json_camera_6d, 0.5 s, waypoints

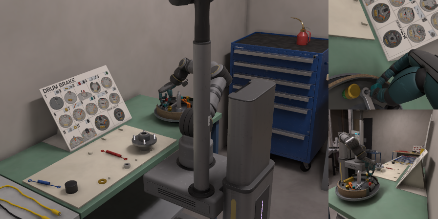R 6 -30 1981, 2 92 39, -100 1 4, 2, tips 13 29 105, 13 51 106, 6 37 55. Base. Camera 1689, -3 -92 -38
{"arm": {"position": [0.006, -0.030, 1.981], "rotation": [-0.038, 0.386, -0.922, -0.999, 0.008, 0.044], "gripper": 0.002, "thumb": [0.013, 0.029, 0.105], "index": [0.013, 0.051, 0.106], "middle": [0.006, 0.037, 0.055]}, "base": [0.000, 0.000, 0.000]}

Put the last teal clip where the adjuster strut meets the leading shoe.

{"arm": {"position": [0.007, -0.011, 1.989], "rotation": [-0.037, 0.402, -0.915, -0.999, 0.010, 0.045], "gripper": 0.000, "thumb": [0.013, 0.037, 0.103], "index": [0.014, 0.044, 0.103], "middle": [0.006, 0.037, 0.055]}, "base": [0.000, 0.000, 0.000]}
